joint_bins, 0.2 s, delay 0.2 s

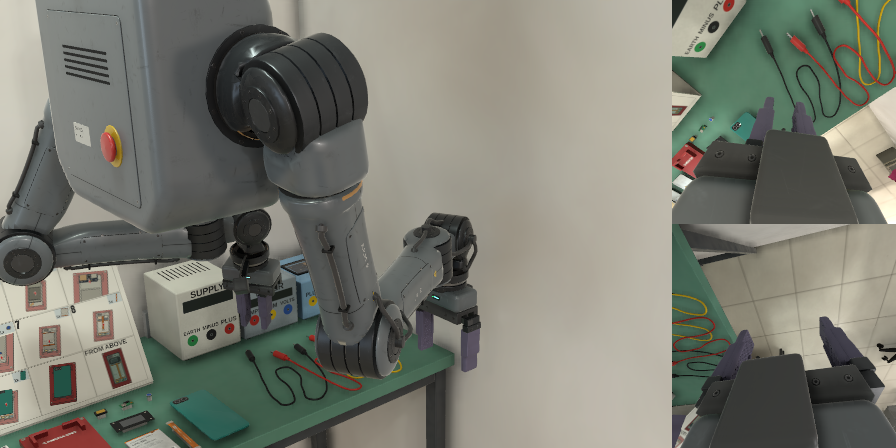R joints 13 -7 -29 82 6 -97 23, 462 -22 114, 0 0 -100, 0 -100 0, 94. L joints -30 21 -11 128 10 -91 48, 272 281 130, 12 17 -98, 60 -80 -6, 28. Torso joints 586. Base. Camera -435 -935 764, 57 76 -31, 80 -60 -4

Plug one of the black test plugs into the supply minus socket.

128 128 128 128 128 128 128 255 132 140 121 120 139 134 154 77 128 128 128 128
